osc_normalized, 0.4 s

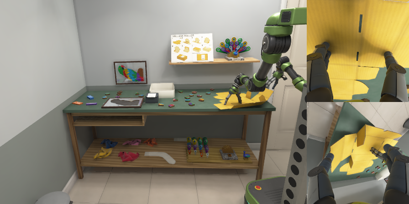R 523 -157 164, 16 40 -90, -39 87 32, 120, tips 0 -69 146, 12 68 147, -12 68 147. L 620 126 16, 3 -1 -100, 0 100 -1, 126, tips 0 75 145, 12 -74 146, -12 -74 147. Base. Camera -1051 1170 703, 93 -17 -33, -20 -98 -4

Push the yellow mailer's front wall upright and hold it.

[-0.338, 0.108, -0.088, -0.129, -0.257, 0.345, -0.90, 0.000, 0.000, 0.000, 0.000, 0.000, 0.000, 0.000, 0.000, 0.000, -0.002, -0.001, 0.002, 0.000, 0.000, 0.000, -0.85, 0.000, 0.000, 0.000, 0.000, 0.000, 0.000, 0.000, 0.000, 0.000, 0.000, 0.000, 0.000]
